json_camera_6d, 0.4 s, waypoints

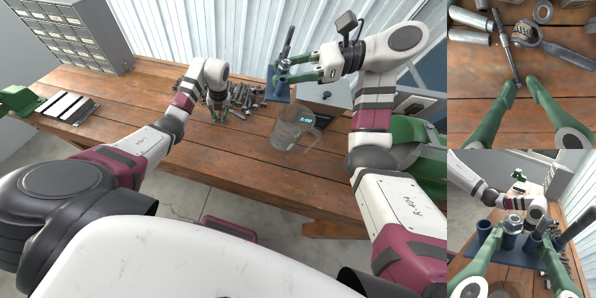R 142 -193 376, -91 2 41, 21 -84 50, 53. L -18 -135 650, 0 52 85, 100 4 -2, 19. Camera 505, 0 -51 -86
{"right": {"position": [0.142, -0.193, 0.376], "rotation": [-0.352, -0.538, -0.766, 0.205, -0.843, 0.498], "gripper": 0.053}, "left": {"position": [-0.018, -0.135, 0.650], "rotation": [0.045, -0.851, 0.523, 0.999, 0.038, -0.024], "gripper": 0.019}}

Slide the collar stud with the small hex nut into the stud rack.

{"right": {"position": [0.141, -0.193, 0.374], "rotation": [-0.353, -0.536, -0.767, 0.205, -0.844, 0.496], "gripper": 0.044}, "left": {"position": [-0.020, -0.144, 0.648], "rotation": [0.048, -0.850, 0.525, 0.999, 0.041, -0.026], "gripper": 0.019}}
